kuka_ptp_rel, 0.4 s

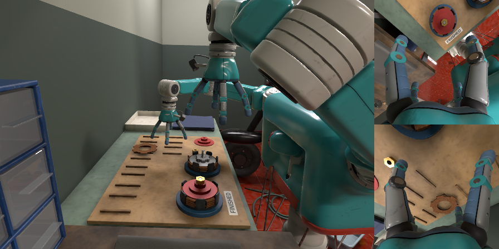R joints 85 65 -68 96 96 -92 51, 504 -280 875, 0 0 -100, 100 -1 0, 126, tips 0 -73 123, 91 0 113, 0 73 123, -92 0 112. L joints 122 52 -67 103 -54 102 -6, 352 103 1092, 0 0 -100, 0 -100 0, 126, tips 0 73 123, 73 0 123, 0 -73 123, -73 0 123. Torso joints 312. Base. Camera 430 621 1223, -1 -95 -31, -100 0 2

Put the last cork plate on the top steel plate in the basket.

R: PTP_REL {A1 1.81, A2 -7.59, A3 -3.03, A4 -27.02, A5 -1.78, A6 0.30, A7 -5.00}
R: SET_index({index_x 1.7, index_y 0.0, index_z -1.3})
R: SET_ring({ring_x -1.1, ring_y 0.0, ring_z -1.2})
L: PTP_REL {A1 -0.19, A2 -0.02, A3 -0.08, A4 0.13, A5 -0.12, A6 -0.16, A7 -0.01}
SET_torso({t1 1.4})
